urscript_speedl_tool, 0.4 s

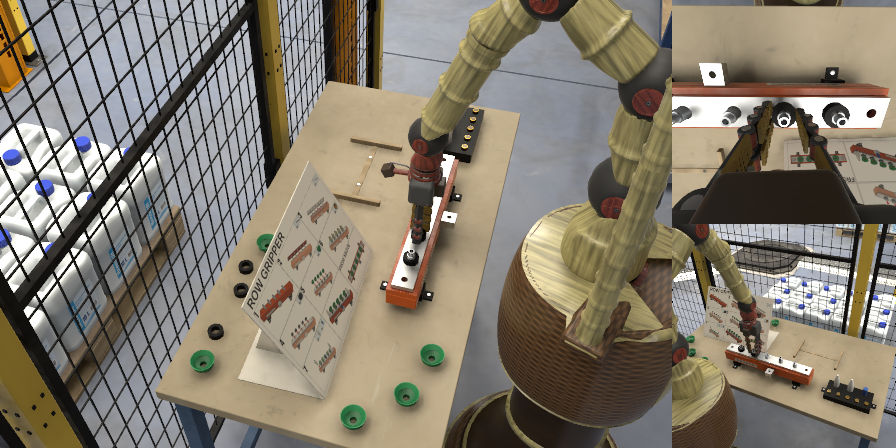R 163 1204 1132, -1 100 0, -26 0 -97, 32. Base. Camera 2136, -2 72 69, 100 2 0

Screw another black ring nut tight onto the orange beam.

speedl(in_tool([0.001, 0.001, 0.000, 0.00, 0.00, -0.01]), a=5)
rq_move(171)
set_base([0.000, 0.000, 0.000])
